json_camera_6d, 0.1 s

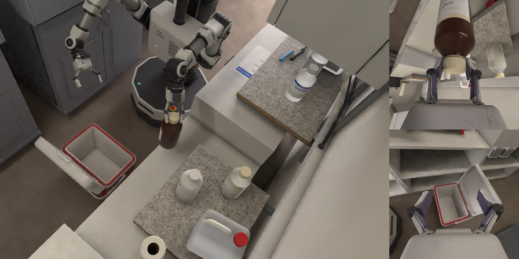R -511 -217 1460, 35 94 4, -72 29 -63, 96. L -88 -45 1256, -8 90 42, 97 -2 24, 46. Camera 1917, 20 -52 -83
{"right": {"position": [-0.511, -0.217, 1.460], "rotation": [0.601, -0.193, -0.775, -0.720, 0.290, -0.631], "gripper": 0.096}, "left": {"position": [-0.088, -0.045, 1.256], "rotation": [-0.228, -0.425, 0.876, 0.970, -0.022, 0.242], "gripper": 0.046}}

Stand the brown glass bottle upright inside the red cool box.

{"right": {"position": [-0.511, -0.217, 1.460], "rotation": [0.601, -0.195, -0.775, -0.720, 0.290, -0.631], "gripper": 0.096}, "left": {"position": [-0.140, -0.066, 1.258], "rotation": [-0.121, -0.422, 0.898, 0.981, 0.090, 0.175], "gripper": 0.030}}
